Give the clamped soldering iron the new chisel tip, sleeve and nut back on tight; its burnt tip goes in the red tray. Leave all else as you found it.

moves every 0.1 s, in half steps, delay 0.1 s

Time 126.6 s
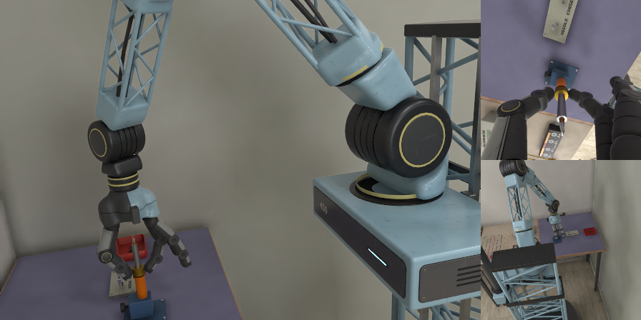C517 R436620464500600500589500545025t500475675i530599675m500524677r470596675e489456425

R503434499t500489501i500516489m500509501r500517490
R503410499i500513490m500506500r500513491
R504400500i500508494r500510492
R511400502499500506500i500506495
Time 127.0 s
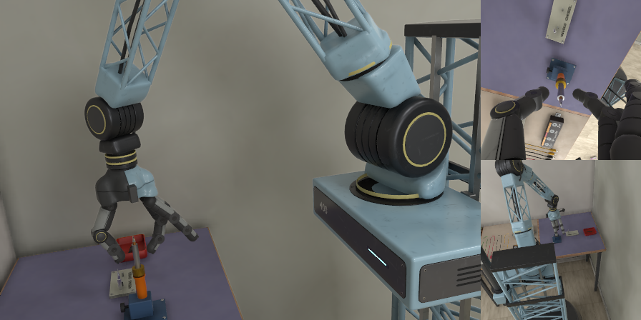C517 R436607464500600500589500545046t500464676i530618662m500534678r470618663e499449424

R519408504497500512500m500501500
R525424508495500520500i500502498r500502498
R530440508492500525500
R530450508491500527500
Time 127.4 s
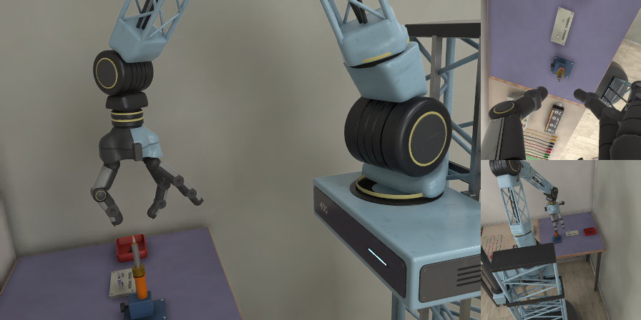C517 R440588465491600498589509545049t500463676i530624657m500535678r470624657e519438429

R532450509493500528500
R530452508493500528500
R531454507494500526500
R528456507493500524500
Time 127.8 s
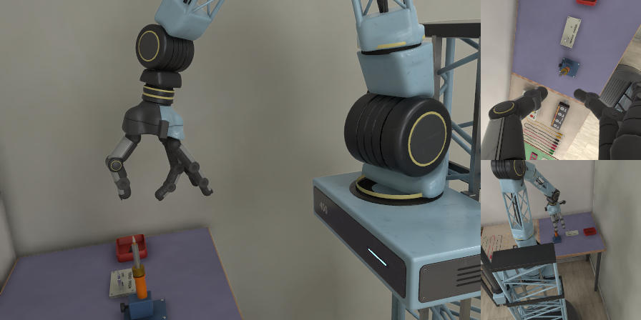C517 R445578466471595493585529544049t500463676i530624657m500535678r470624657e543431443

R522466506496500519500
R514478504497500512500
hold
R500498500499500502500
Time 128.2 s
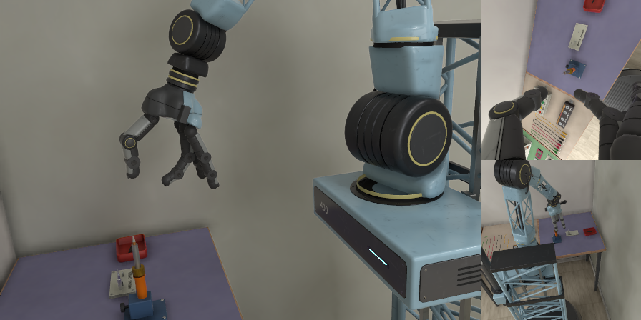C517 R450571467458590489580542543049t500463676i530624657m500535678r470624657e560429453

R499500502
hold
hold
hold
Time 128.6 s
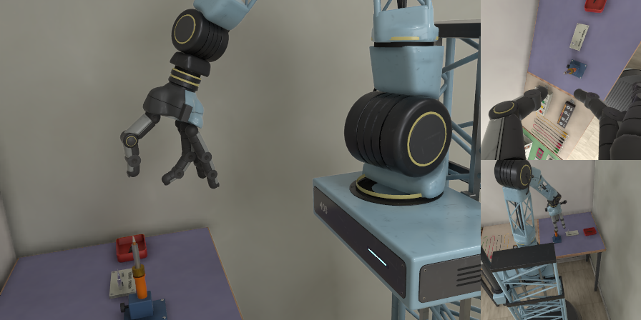C517 R450571468457590489579543543049t500463676i530624657m500535678r470624657e561429454

hold
hold
hold
hold
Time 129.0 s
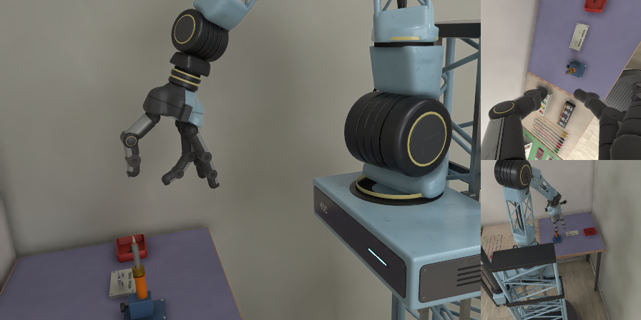C517 R450571468458590489580543543049t500463676i530624657m500535678r470624657e561429454

hold
hold
hold
hold
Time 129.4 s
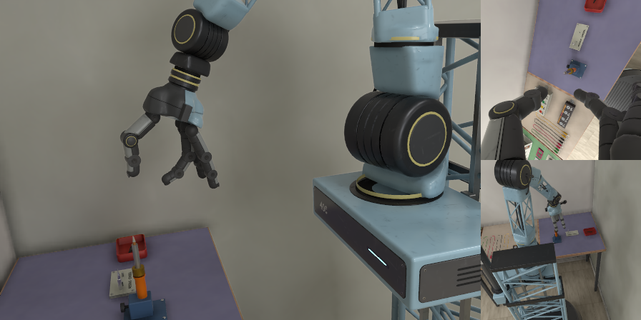C517 R450571468458590489580543543049t500463676i530624657m500535678r470624657e561429454

done
